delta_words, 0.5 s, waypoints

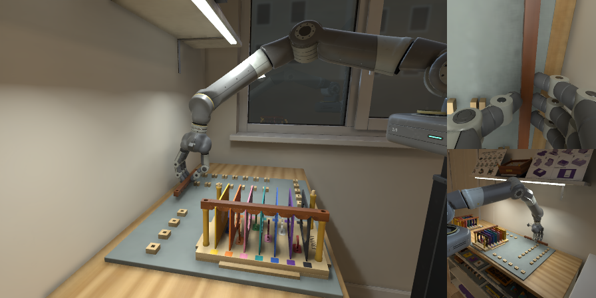R -123 301 901, -18 98 3, -97 -19 16, 10, tips 0 -11 175, 30 23 180, 0 23 180, -30 23 180. Base. Camera 361, 0 21 98, 100 -1 0

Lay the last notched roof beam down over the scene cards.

R right 25 up 96 near 33 cw 1 close 10t500513495i500491497m500491497r500491497 B500500500
